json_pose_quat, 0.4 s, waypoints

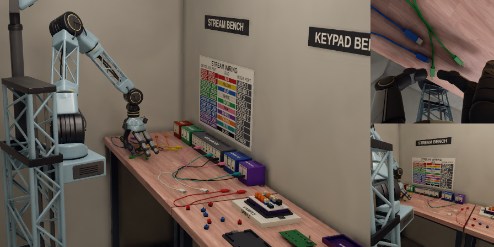R 514 232 35, 0 0 -100, 27 -96 0, 20, tips 0 -23 157, 30 123 158, 0 21 160, -30 124 157. Base. Camera -899 -2158 818, 57 79 -23, 81 -58 1
{"arm": {"position": [0.514, 0.232, 0.035], "rotation": [0.002, -0.990, -0.138, -0.003], "gripper": 0.020, "thumb": [0.000, -0.023, 0.157], "index": [0.030, 0.123, 0.158], "middle": [0.000, 0.021, 0.160], "ring": [-0.030, 0.124, 0.157]}, "base": [0.000, 0.000, 0.000]}

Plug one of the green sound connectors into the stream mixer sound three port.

{"arm": {"position": [0.514, 0.232, 0.031], "rotation": [-0.016, -0.990, -0.137, 0.036], "thumb": [0.000, -0.023, 0.158], "index": [0.030, 0.125, 0.157], "ring": [-0.030, 0.125, 0.156]}, "base": [0.000, 0.000, 0.001]}
